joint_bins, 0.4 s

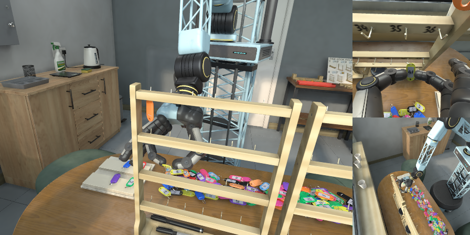R joints -9 54 8 106 11 -23 75, 852 216 930, 66 17 -73, 25 -97 0, 15, tips 0 -21 158, 30 100 173, 0 17 160, -30 100 173. Torso joints 647. Camera 1211 454 1227, -79 -49 -37, -54 84 4

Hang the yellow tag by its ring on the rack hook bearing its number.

119 147 128 136 139 54 138 0 128 128 128 128 128 128 128 128 128 128 128 128 128
